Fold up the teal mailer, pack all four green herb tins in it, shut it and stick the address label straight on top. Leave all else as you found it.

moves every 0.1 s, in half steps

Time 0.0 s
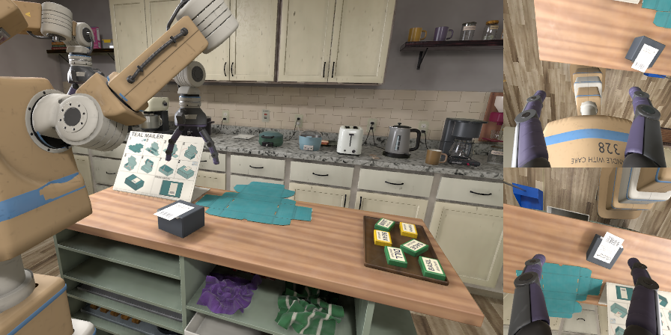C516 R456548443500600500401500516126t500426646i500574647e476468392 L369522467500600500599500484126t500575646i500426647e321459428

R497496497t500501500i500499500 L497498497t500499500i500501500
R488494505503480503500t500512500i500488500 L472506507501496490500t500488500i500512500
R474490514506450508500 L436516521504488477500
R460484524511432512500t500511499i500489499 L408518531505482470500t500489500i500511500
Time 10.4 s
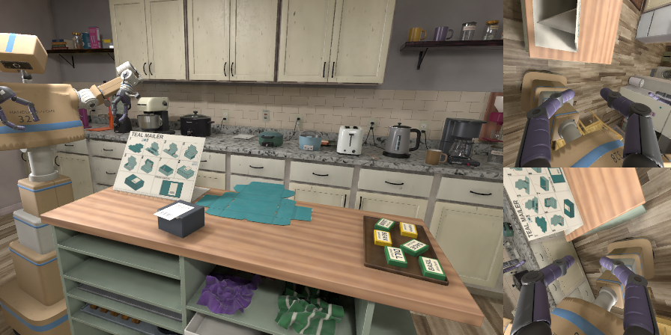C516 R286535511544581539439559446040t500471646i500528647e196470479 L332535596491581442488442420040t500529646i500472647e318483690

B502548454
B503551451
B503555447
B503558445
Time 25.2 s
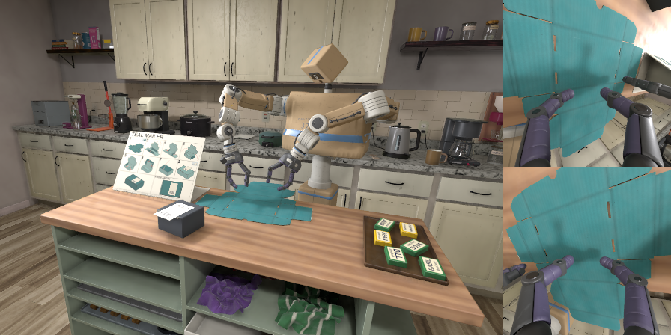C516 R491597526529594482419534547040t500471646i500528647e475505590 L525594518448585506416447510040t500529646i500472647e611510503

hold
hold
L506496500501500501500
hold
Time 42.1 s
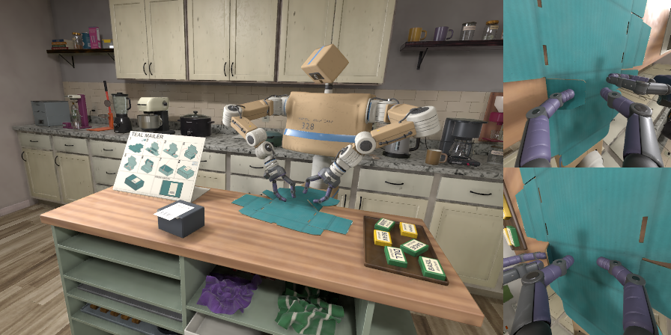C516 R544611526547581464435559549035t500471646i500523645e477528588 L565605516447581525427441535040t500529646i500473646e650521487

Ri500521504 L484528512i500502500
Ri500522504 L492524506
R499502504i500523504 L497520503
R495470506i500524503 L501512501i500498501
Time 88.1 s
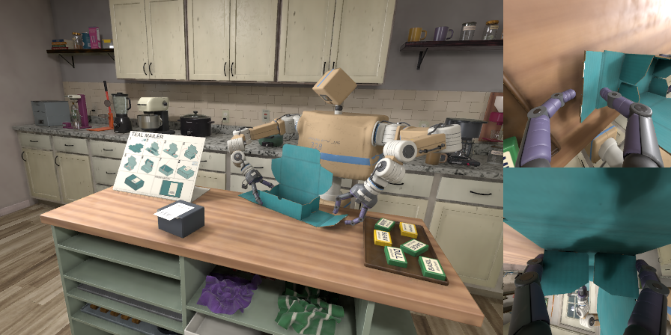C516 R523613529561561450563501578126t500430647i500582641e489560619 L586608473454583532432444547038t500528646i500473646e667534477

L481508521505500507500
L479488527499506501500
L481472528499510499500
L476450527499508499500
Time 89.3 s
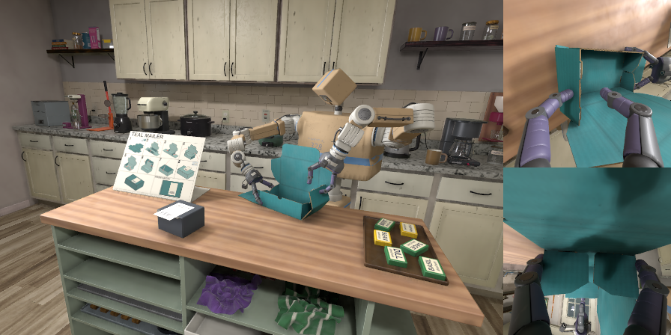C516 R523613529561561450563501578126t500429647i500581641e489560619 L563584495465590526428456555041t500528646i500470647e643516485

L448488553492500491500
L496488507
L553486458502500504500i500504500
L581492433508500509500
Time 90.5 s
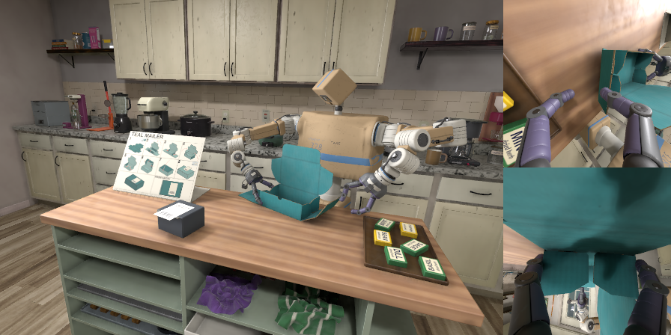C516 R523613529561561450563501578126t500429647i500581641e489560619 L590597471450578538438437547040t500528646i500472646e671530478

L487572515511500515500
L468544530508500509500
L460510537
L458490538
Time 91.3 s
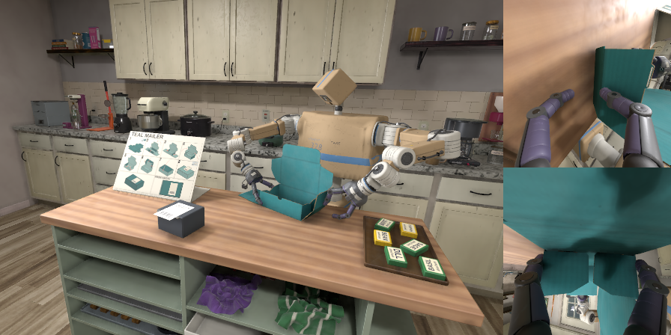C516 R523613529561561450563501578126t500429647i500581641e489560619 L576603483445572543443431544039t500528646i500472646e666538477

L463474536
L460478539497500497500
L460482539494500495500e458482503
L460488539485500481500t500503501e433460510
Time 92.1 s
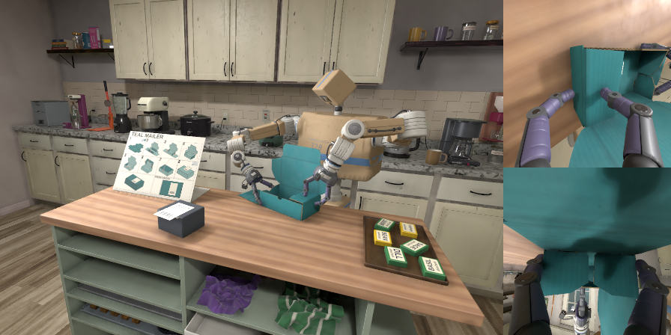C516 R523613529561561450563501578126t500429647i500581641e489560619 L562599496472593522429464560040t500529646i500472646e636522486

L497538503466508462500
L501550499476506463500
L500552497484504464500
L500530500490502478500
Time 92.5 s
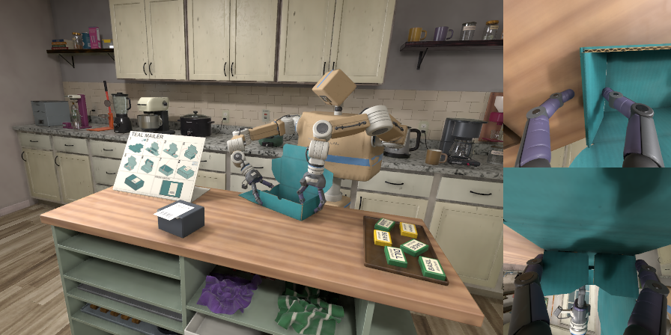C516 R523613529561561450563501578126t500429647i500581641e489560619 L561609495500600506426496568043t500531646i500472646e614522501

Lt500499500
L506500500t500498500
hold
Lt500497500
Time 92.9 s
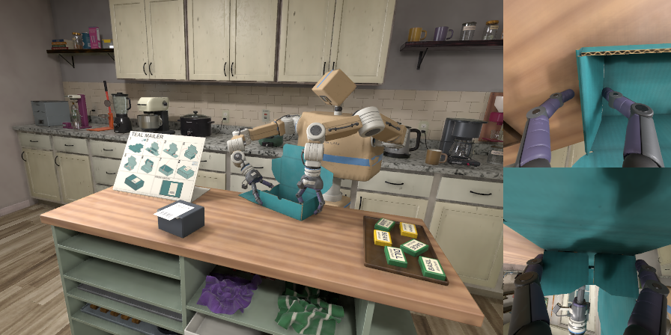C516 R523613529561561450563501578126t500429647i500581641e489560619 L561610496503600504426499568042t500531647i500472646e611523503

hold
Lt500499499i500505500
hold
hold
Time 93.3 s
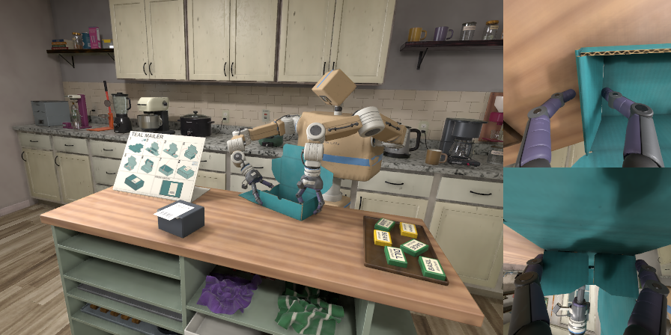C516 R523613529561561450563501578126t500429647i500581641e489560619 L561610496503600504426500568039t500530646i500475646e611523503

Lt500499500i500505500
Lt500500501i500505500
Lt500500501
Lt500500499i500505500
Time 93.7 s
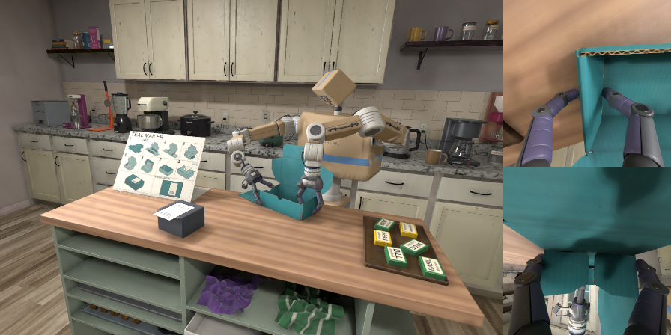C516 R523613529561561450563501578126t500429647i500581641e489560619 L561610496503600504426500568034t500531647i500480646e611523503

Lt500500499i500505500
hold
Lt500500501i500505500
Li500505500
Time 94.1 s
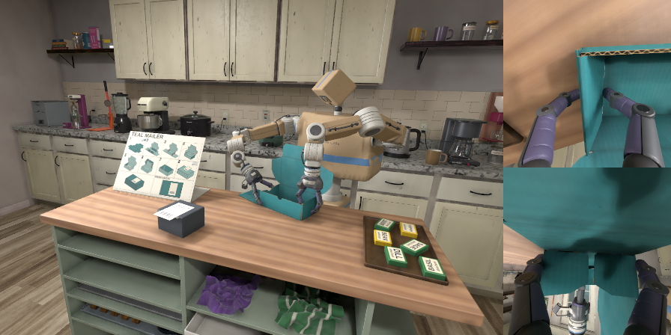C516 R523613529561561450563501578126t500429647i500581641e489560619 L561610496503600504426500568030t500532646i500486647e611523503

Li500505500
Lt500492498i500509496
Lt500479493i500525486
Lt500469488i500538474
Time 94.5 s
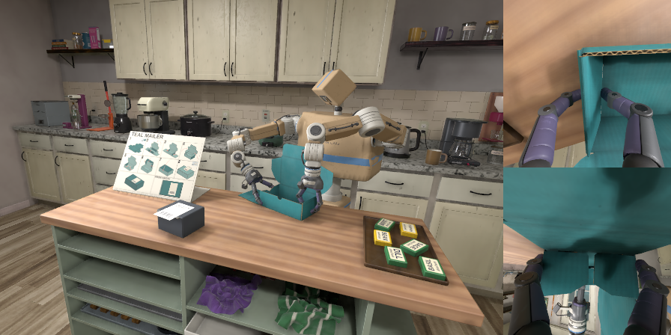C516 R523613530561561450563501578126t500429647i500582641e489560619 L561611495503600504426500568020t500526645i500490645e611523503

Lt500470487i500539472
L500496503500500500500t500472488i500539474
L500496503
Li500537476
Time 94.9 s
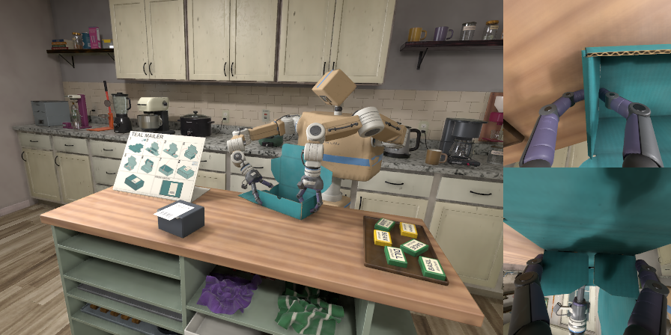C516 R523613530561561450563501578126t500429647i500582641e489560619 L561611495504600503426500568015t500524645i500493644e611523504

Lt500473488i500536476
hold
L502500504
L502504504
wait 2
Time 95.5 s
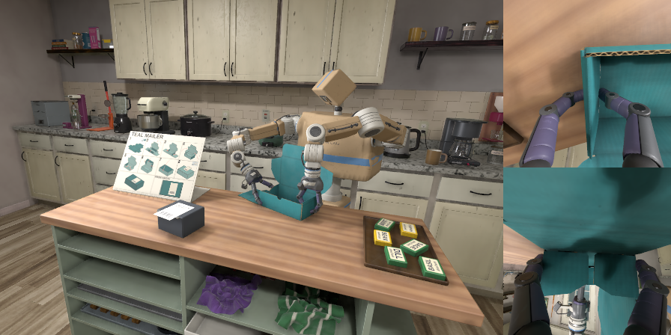C516 R523613530561561450563501578126t500429647i500582641e489560619 L561612495504600503426500568015t500524645i500493644e611524503

Rt500514504i500476508
R504500501t500507502i500489504
R504498501t500499500i500501500
Rt500498499i500502498
Rt500496498i500504497
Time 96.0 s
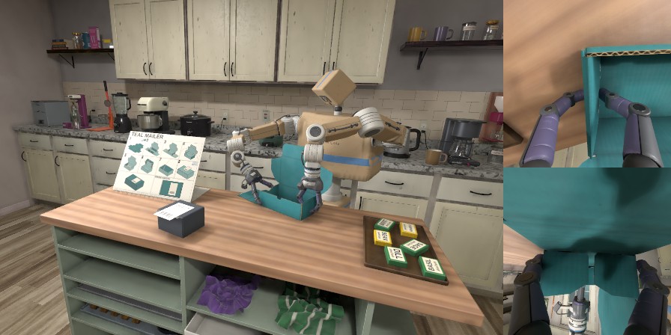C516 R523613530561561450563500578126t500427646i500584640e489560619 L561612495504600504426500568014t500524645i500493643e611524503

hold
R503494503 Lt500472487i500534477
R492488515t500498499i500500501
R483480528t500492496i500498502
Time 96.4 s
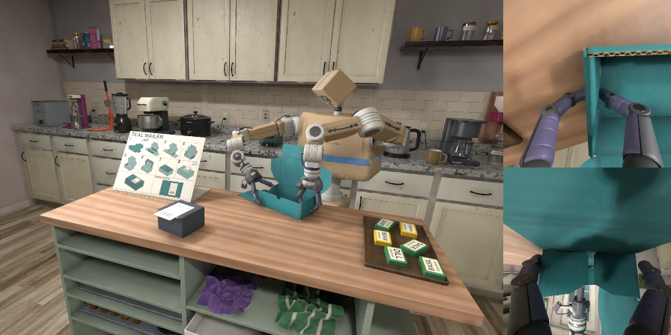C516 R521612532561562451563500578126t500423644i500586639e488559622 L561611495503600504426500568013t500524645i500494643e611524503

R479476532i500497503
R479478530t500494497
R488486519i500499501
Li500533479
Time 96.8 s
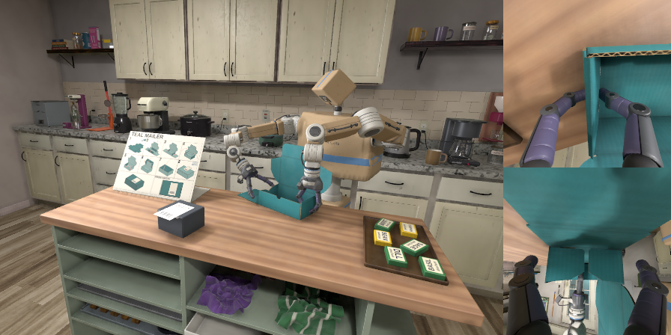C516 R517609537561561450563500578126t500416641i500584641e487557626 L561611496503600504426500568013t500524645i500494643e611524503

hold
hold
hold
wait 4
R499486499495496503500t500513506i500487506
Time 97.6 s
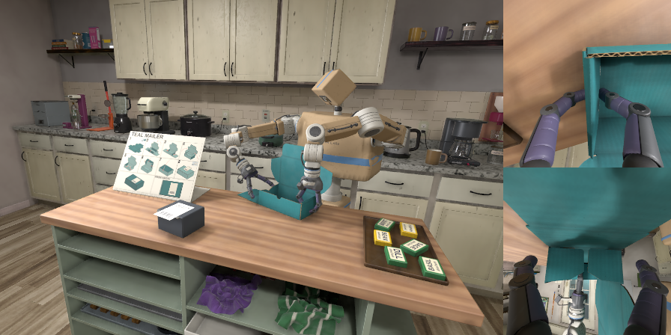C516 R517609537562561451563500578126t500416640i500584641e487557626 L561611495503600504426500568013t500524645i500494643e611524503

R491474495489492506500
R490470494486490509500t500511504
R490470494486488509500t500505501i500490502
R491468495485486511500t500503500i500487500
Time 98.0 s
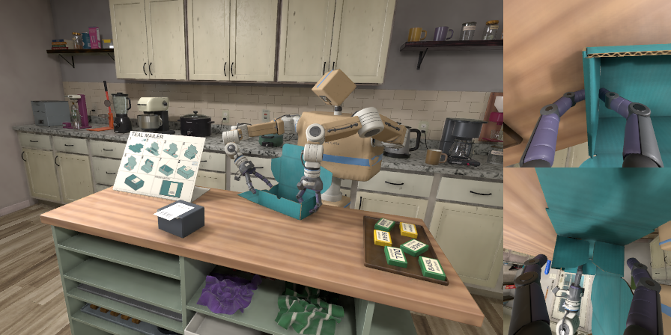C516 R515603535562560449556511582125t500429646i500570647e486554625 L561611495503600504426500568013t500524645i500494643e611524503

R494468495481484513500t500502500i500488500
R498466493478482513500t500507500i500489500
R501464493477480514500t500510500i500488500
R505464494475480516500t500510500i500488500
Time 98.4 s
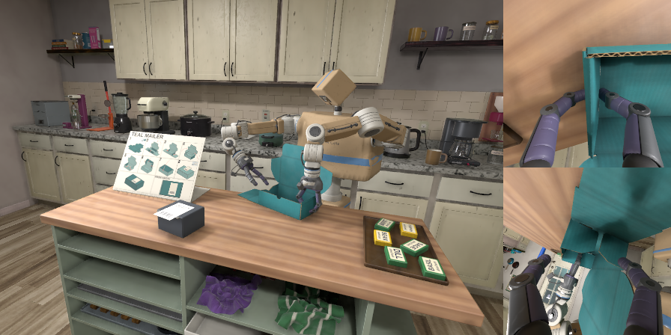C516 R513596534563558449543529586102t500437646i500555647e486550624 L561611495503600504426500568013t500524645i500494643e611524503

R510466495474480517500t500509500i500489500
R512468495474478517500t500507500i500488500
R512470495475478516500t500507500i500488500
R512470492475478516500t500508500i500488500
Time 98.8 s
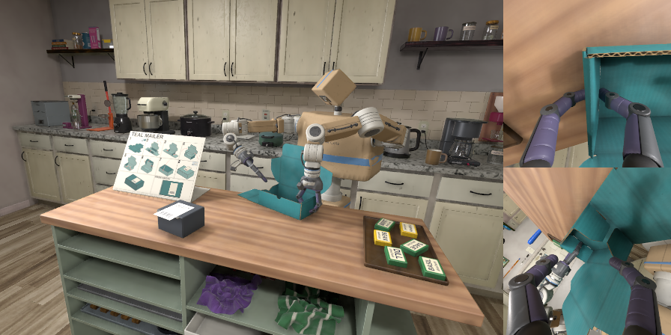C516 R515590532564556448524550583077t500447646i500541647e486547624 L561611495503600504426500568013t500524645i500494643e611524503

R512468492474478514500t500509500i500488500 Lt500471486i500532480
R512470495474480514500t500509500i500495500
R514472496474480517500t500509500i500495500
R517470493474480517500t500509500i500496500
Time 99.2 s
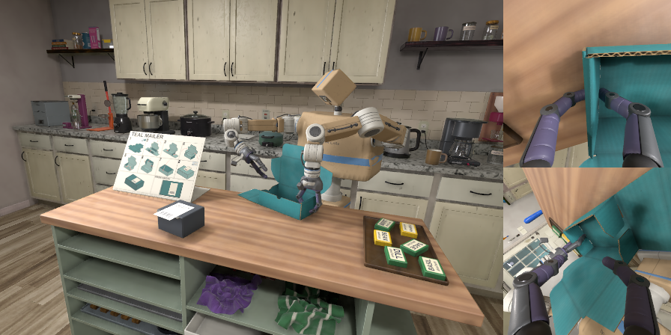C516 R517583531566554447501569572055t500459646i500531647e486543624 L561611495503600504426500568013t500524645i500494643e611524503

R521472492475478516500t500512500
R525476490475478516500t500501500
R532480488475480516500t500508498i500486496
R543486485475480516500t500505500i500499500
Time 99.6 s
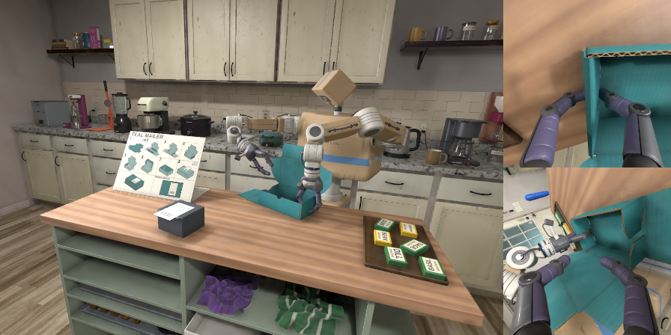C516 R522579528568552448484579559044t500466646i500526646e486542622 L561611495503600504426500568013t500524645i500494643e611524503

R550492483478482513500t500509499i500491498
R556500482482484511500t500502501i500506502
R556502482484486510500i500505501
R556502482484488510500
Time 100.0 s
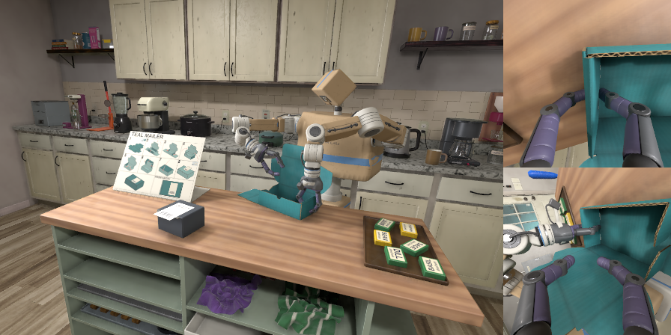C516 R533579524570551449470585544036t500472646i500525646e487543618 L561611495503600504426500568013t500524645i500494643e611524503

R556502482484488510500
R555504480485488508500
R554506478488490508500
R552506477492494506500
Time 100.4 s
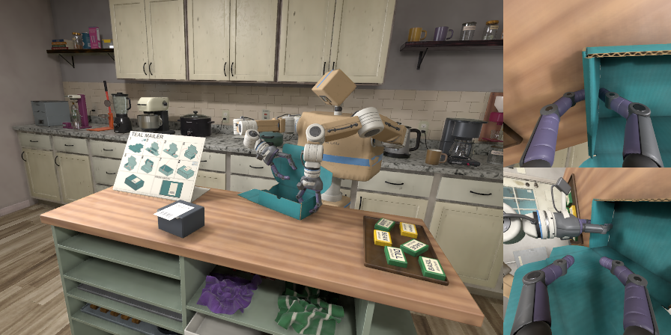C516 R544580520571550450461587531039t500472646i500527647e490544612 L561611495503600504426500568013t500524645i500494643e611524503

R554506475495496503500
R551508473 Li500532481
R549508471
R548508473
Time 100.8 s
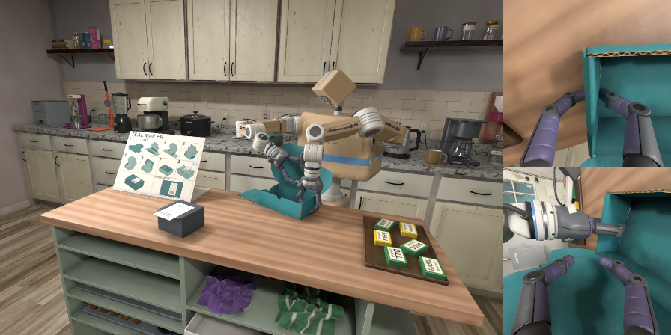C516 R555582514571550451459587529039t500472646i500527647e494546604 L561611495503600504426500568013t500524645i500494644e611524503

R549508474
R549508474
R547508474
R527504484
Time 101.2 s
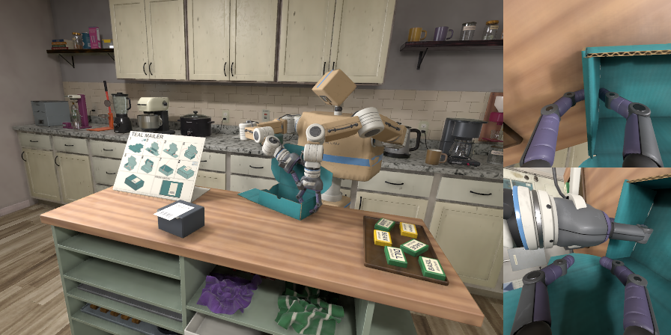C516 R566585507571550451459587529039t500472646i500527647e499548596 L561611495503600504426500568013t500524645i500494644e611524504

hold
hold
hold
hold
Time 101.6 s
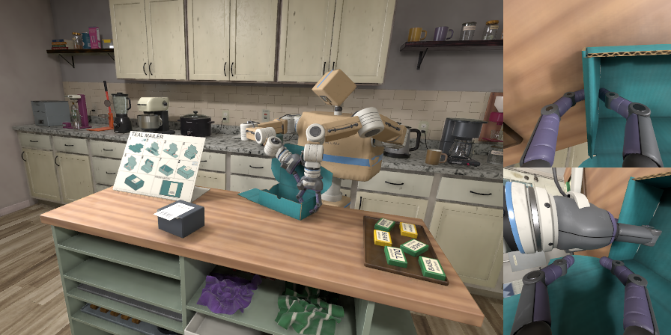C516 R566585507571550450459587529039t500472646i500527647e499548596 L561611495503600504426500568013t500524645i500494644e611524503

hold
hold
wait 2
R511504494
R520510486
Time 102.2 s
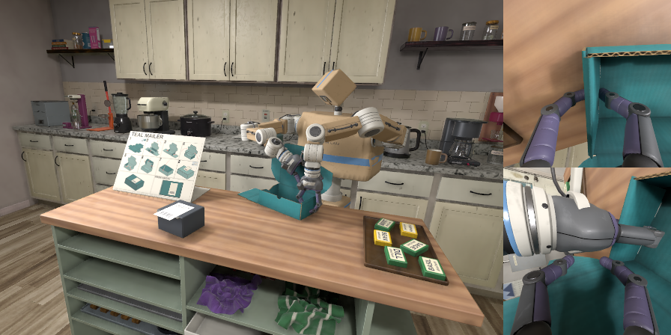C516 R567586505571550450459587529039t500472646i500527647e500549595 L561611495503600504426500568013t500524645i500494644e611524503

R524514481
R524518481 Lt500471485i500531482
R516520490 L503500503
R506520500 L503502503
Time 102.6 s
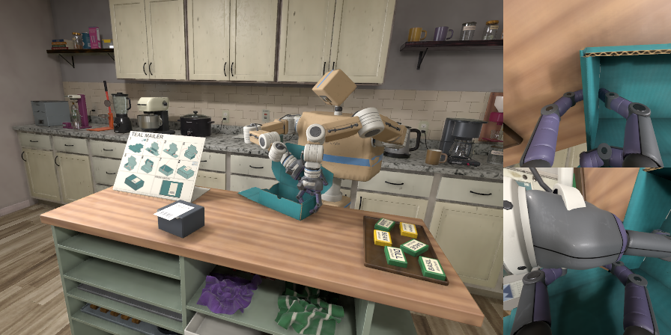C516 R571590502571550450459587529039t500472646i500527647e504551591 L561612495503600504426500568013t500523644i500493644e611524503

R498520506 L503502503
R493522507 L503504503
R494522510i500507502
R492524512i500512503
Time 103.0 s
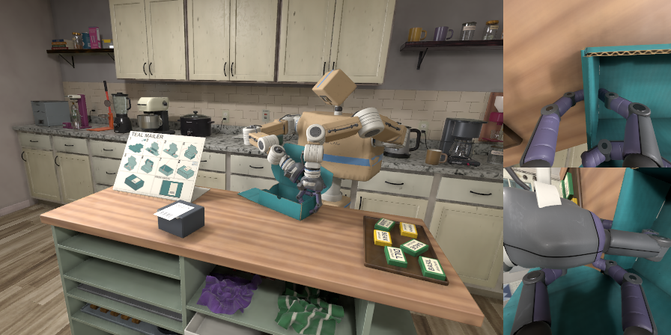C516 R570594503571549450460587528026t500472646i500514643e503553592 L561612495503600503426500568012t500523644i500494644e611524503

R495520509i500518504
Ri500523505
Ri500527506
Ri500531506
Ri500534506
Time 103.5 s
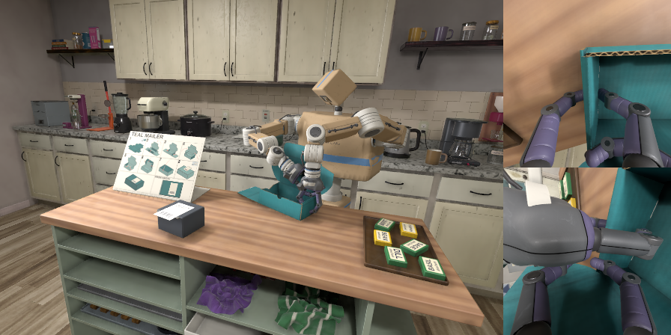C516 R569595504571549450460587528025t500472646i500512642e503554593 L561612495503600503426500568012t500522644i500494644e611524503

Ri500537505 Lt500480491i500522489
R498516506i500539505 L502500504t500494498i500507497
R495524509i500541504 L502498504t500501500i500500501
R495528509i500544504
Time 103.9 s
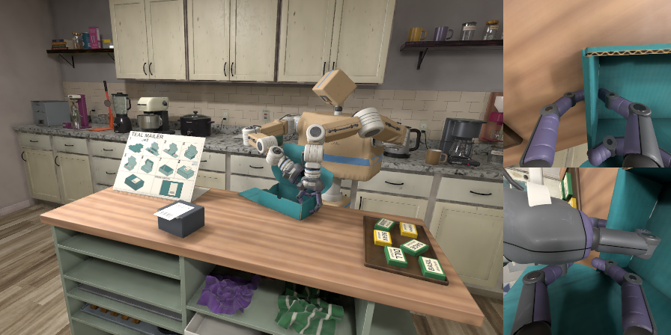C516 R569595504571549450460587527026t500472646i500514642e502554594 L561612495503600503426500568013t500523644i500493644e611524504

R496530507i500548504 L500498503i500501500
Ri500552504
Ri500555503
Ri500557503
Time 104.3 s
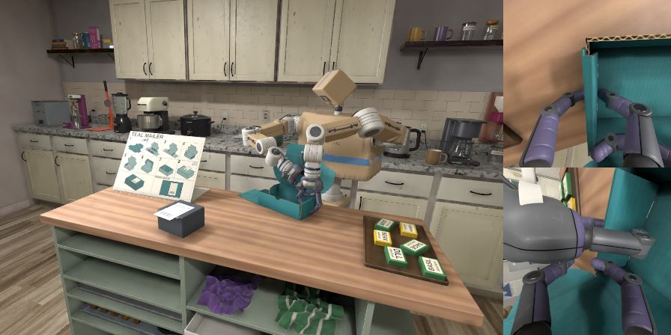C516 R568595505571548449460588527025t500472646i500513642e502555594 L561612495503600504426500568015t500523644i500492645e610524504

Ri500558502 Li500503499
Li500504498
Ri500559501 Lt500499500
hold
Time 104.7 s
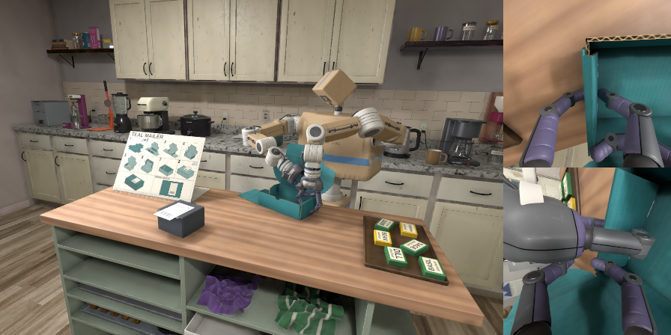C516 R568595505572548449460588527026t500472646i500514642e502555594 L561612495503600504426500568015t500523644i500492644e610524504

Li500505498
hold
hold
Lt500499502i500497502
Li500496502
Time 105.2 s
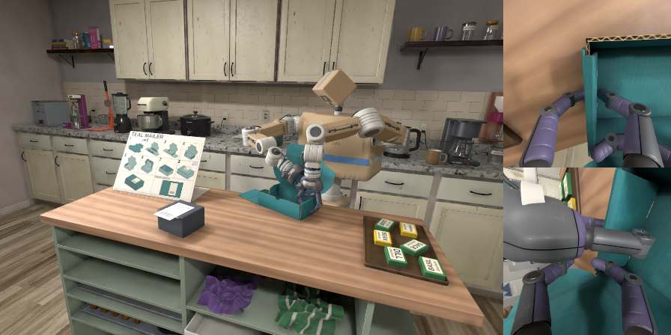C516 R568595505572548449460588527026t500472646i500514642e502555594 L561612495503600504426500568015t500523644i500492645e610524504

Li500496502
Ri500558501 Lt500496501
Lt500496500
Lt500499500i500501500
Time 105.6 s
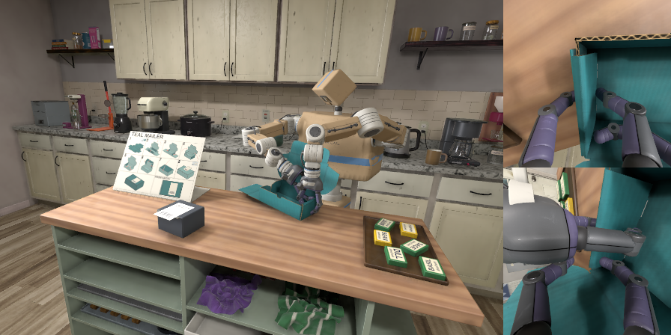C516 R567599505571550450459587529060t500472646i500548648e502556594 L561612495503600504426500568017t500520646i500487647e610525504

R506500500i500498500 Lt500488495i500521490
Ri500468502 Lt500477489i500535479
Ri500464502 Lt500470484i500540471
Ri500477500 Li500532477
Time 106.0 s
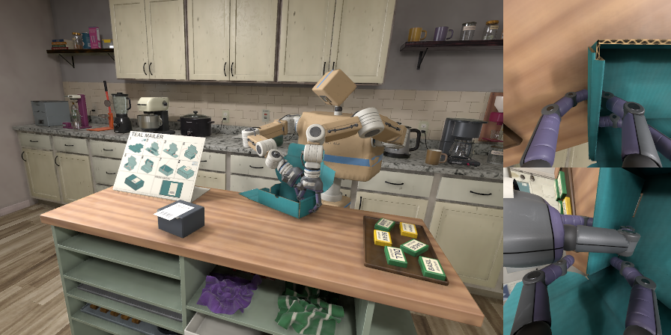C516 R568599505571550450459587529051t500472646i500539648e502556594 L561612495503600504426500568003t500516644i500496643e611524503

Ri500489499 Lt500473485i500533477
Ri500494499
Ri500494499 Lt500474486
hold
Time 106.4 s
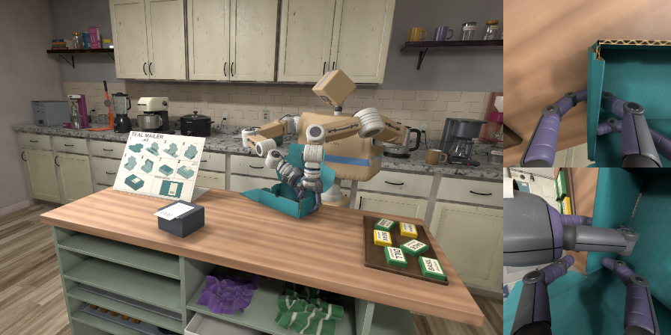C516 R568599505571550450459587529042t500471646i500530647e502556594 L561612495503600504426500568003t500515644i500496643e611524503

Ri500495499
hold
hold
R489486512i500496500 L503500503
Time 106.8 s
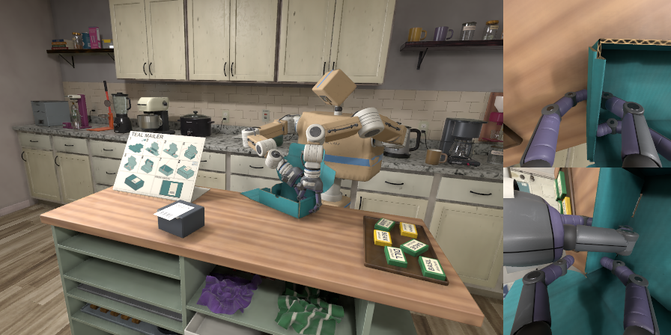C516 R568599505571550450459587529041t500471646i500529646e502556594 L561612495503600504426500568003t500515644i500496643e611524503

R481472521 L503502503
R487452515i500500501 L503504503
R500436503i500502500 L504504501
R519452487 L504502501
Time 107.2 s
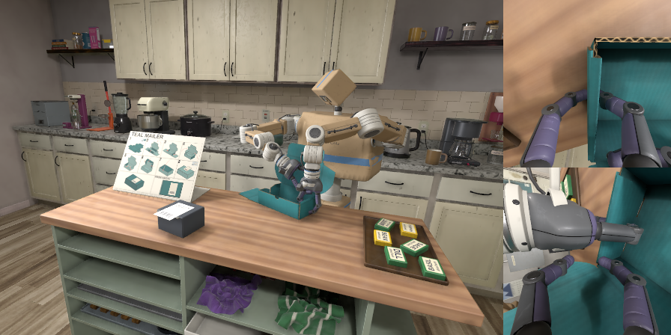C516 R565589508571550450459587529038t500471646i500526647e499551597 L561613495503600504426500568003t500515644i500496643e611525503

R531476477i500502500 L504500501
R531500474
R526516480
R514522491 L504500501
